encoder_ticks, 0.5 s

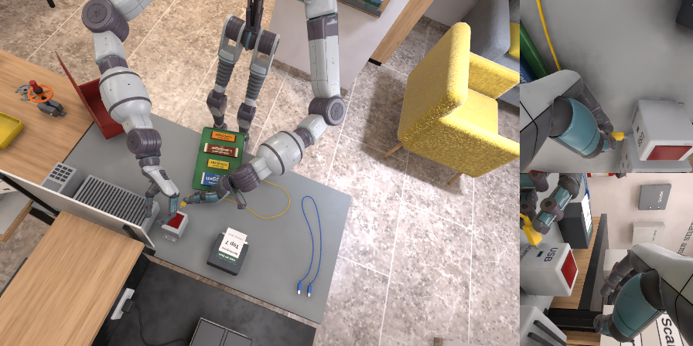R joints 75 25 -82 73 30 -12 -20, 921 42 957, 84 3 -55, 8 98 18, 31, tips 21 32 153, 30 84 154, 6 83 154. L joints 47 34 -45 80 78 -53 149, 796 99 856, 57 -81 -14, 24 0 97, 0, tips 21 -43 154, 25 -66 155, 8 -56 79. Torso joints 547. Base. Camera 1127 294 1992, -44 1 -90, -35 92 18
2907,2335,1117,2883,2386,1915,1824,31,21,32,153,30,84,154,6,83,154,2585,2431,1541,2959,2940,1443,3739,0,21,-43,154,25,-66,155,8,-56,79,547,0,0,2048

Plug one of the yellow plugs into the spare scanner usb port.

2907,2335,1116,2882,2387,1915,1824,31,22,32,153,30,84,154,6,83,154,2602,2412,1555,2905,3002,1394,3740,0,23,-57,150,27,-55,152,8,-56,79,547,0,0,2048
